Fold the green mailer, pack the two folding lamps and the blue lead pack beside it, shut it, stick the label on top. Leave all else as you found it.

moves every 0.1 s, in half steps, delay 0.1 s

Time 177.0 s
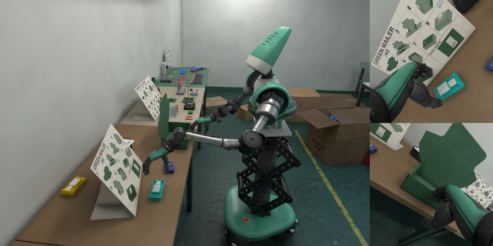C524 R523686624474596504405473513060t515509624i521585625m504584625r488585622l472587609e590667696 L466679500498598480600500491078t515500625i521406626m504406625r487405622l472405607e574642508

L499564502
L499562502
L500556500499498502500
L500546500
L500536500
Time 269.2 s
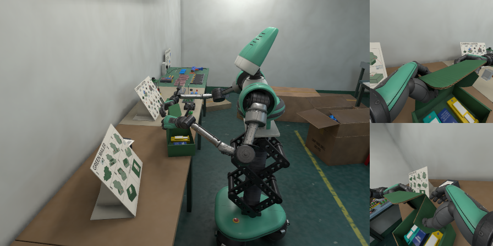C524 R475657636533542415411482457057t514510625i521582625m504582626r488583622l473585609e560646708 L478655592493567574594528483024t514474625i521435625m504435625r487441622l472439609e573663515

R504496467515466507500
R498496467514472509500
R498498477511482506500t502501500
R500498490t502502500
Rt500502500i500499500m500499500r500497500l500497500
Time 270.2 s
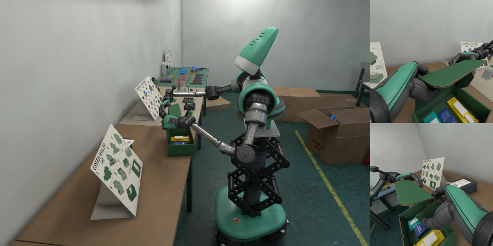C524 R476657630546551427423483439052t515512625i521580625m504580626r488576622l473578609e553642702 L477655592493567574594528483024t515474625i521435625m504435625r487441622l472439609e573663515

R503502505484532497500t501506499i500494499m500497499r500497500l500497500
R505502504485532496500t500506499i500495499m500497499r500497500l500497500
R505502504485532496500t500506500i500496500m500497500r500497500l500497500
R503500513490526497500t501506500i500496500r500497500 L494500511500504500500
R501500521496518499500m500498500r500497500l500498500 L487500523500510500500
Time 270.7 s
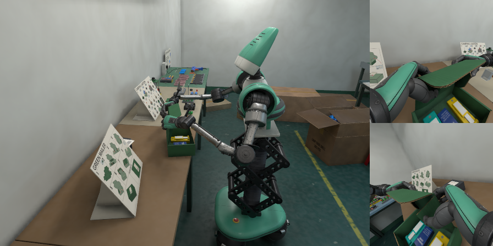C524 R476657631524540412408480465042t515518624i521574625m504575625r488572622l473573609e565650711 L477655592494567574594528483024t515474625i521435625m504435625r487441622l472439609e572663515

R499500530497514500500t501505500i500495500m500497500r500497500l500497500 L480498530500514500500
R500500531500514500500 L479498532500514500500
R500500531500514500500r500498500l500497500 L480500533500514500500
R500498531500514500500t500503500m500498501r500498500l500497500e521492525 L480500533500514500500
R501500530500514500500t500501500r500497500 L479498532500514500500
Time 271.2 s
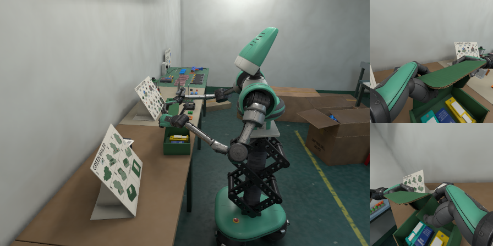C524 R475657638512539409405480478036t515521624i521572625m504572625r488568622l473570609e571650717 L473655600503566575592528471025t515474625i521434626m504435625r487441622l472439609e562662521

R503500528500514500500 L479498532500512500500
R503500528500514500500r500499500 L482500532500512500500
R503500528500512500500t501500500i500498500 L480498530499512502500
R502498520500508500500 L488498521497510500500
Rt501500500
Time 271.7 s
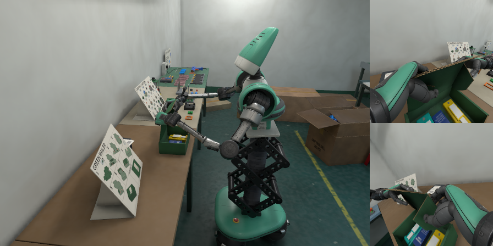C524 R475657646501540408403480490036t515520625i521571625m504570626r488566622l473568609e577649722 L468655608511566574588529461025t515474625i521434626m504435625r487441622l472439609e554661528

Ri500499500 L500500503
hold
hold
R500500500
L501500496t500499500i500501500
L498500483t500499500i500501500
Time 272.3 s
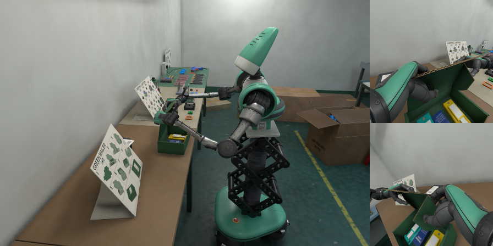C524 R475657646501540408403480490037t515519625i521571626m504570626r488566622l473568609e577649722 L467655608512566574587528460025t515474625i521434626m504435625r487441622l472439609e553661529

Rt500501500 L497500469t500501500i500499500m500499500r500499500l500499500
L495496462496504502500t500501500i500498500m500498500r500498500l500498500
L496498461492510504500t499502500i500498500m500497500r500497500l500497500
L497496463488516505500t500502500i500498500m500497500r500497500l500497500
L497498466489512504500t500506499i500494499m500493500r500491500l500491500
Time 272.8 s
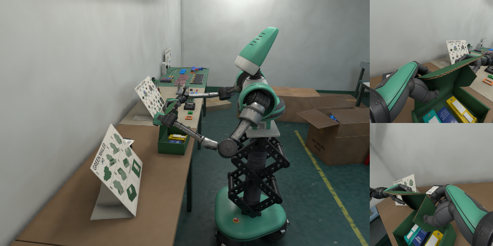C524 R475657646501540408403480490037t515519625i521572626m504570626r488566622l473568609e577649722 L467655600515569571585528455031t515477625i521430626m504433625r487438622l472436609e552658526

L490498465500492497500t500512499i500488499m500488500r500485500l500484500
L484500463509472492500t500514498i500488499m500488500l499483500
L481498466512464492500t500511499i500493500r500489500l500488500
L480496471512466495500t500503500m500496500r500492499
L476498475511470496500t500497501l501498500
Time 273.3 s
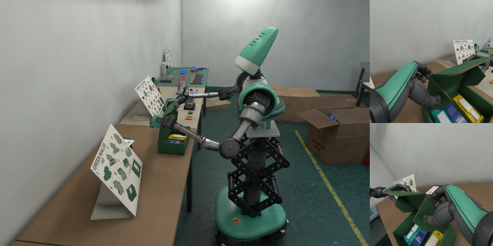C524 R475657646501540408403480490037t515519625i521571626m504570626r488566622l473568609e577649722 L463655592506567574592526469060t515493623i521418625m504419625r487421622l472416609e557659522

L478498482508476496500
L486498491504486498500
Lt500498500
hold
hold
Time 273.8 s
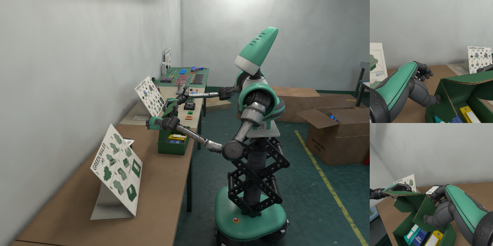C524 R475657646501539408403480490037t515519625i521571626m504570626r488566622l473568609e577649722 L459654589496563577595525484057t515489624i521418625m504418625r487417621l472415609e558660521

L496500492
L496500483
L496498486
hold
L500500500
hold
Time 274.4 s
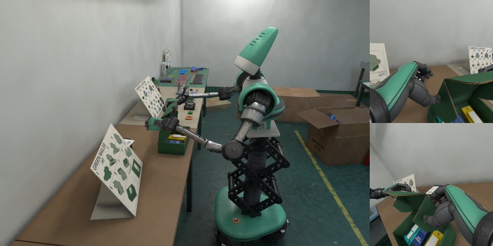C524 R475657646501540408403480490037t515519625i521571626m504570626r488566622l473568609e577649722 L458654586496563577595526484056t515489624i521418625m504418625r487417621l472415609e558659521

hold
hold
R499498494504492501500t500501500i500501500m500501500r500501500l500501500 L505500504499512502500t500494500i500506500m500505500r500506500l500505500
R499498492507484501500t500497500i500505500m500506500r500508500l499507501 L509500508497526503500t500489500i500511500m500511500r500511500l500510500
R496498489509480502500t500494500i500509500m500510500r500514500l500514500 L512500510497532503500t500489500i500511500m500511500r500511500l500511500
R496500489510480503500t501493500i500509500m500510500r500514500 L512502510499532504500t501493499i500503500m500501500r500505500l500505500
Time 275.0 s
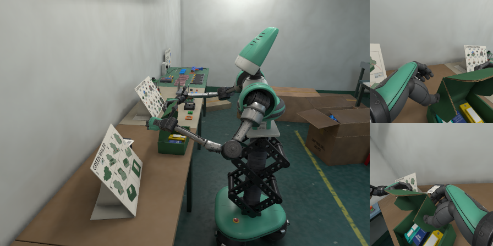C524 R476657645507542410404480483042t514518625i521575626m504574626r488571622l472573610e573648720 L459654588504564577592526472041t515482624i521426625m504425625r487425621l472423610e555658523

R497498487512478502500t501494500r500509500l500509499 L512500510499532504500t500501500i500501500m500501500l500500499
R499498489512480502500t501496500 L512500510497532503500t500501500r500501500l500501500
R499496489512480502500l500503500 L514500511497532503500t501490498i500507499m500504499
R500498490512482505500 L515500510499530504500t502478495i500512498m500506499l500502500
R515502491510488516500 L525504505504520514500t503475492i499514496m500508498
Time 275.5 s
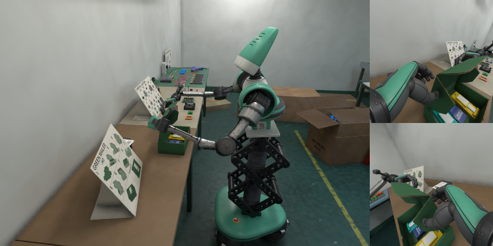C524 R475657643523551417409481463057t515510625i521582626m504582626r488582622l472585609e565645715 L463655590524566572580529447028t515474623i521432625m504429624r487429621l472427609e548655527

R529508493509496530500 L535508498510510526500t502487496i500507498m500505499r500506500l500505500
R538512495508500538500e544518528 L544514494513506531500t499515504i500493502m500497502r500501500l501500500
R541514495507502539500t500502500e546518525 L542516493513506531500t499520505i501492502m500495502r500499500l500499500
R538518495505500538500e547524518 L538520495514508530500t499520504i500492501
R535522495502498538500m500499500r500499500l500498500e546528510 L535520495514508530500t500505501i500496500
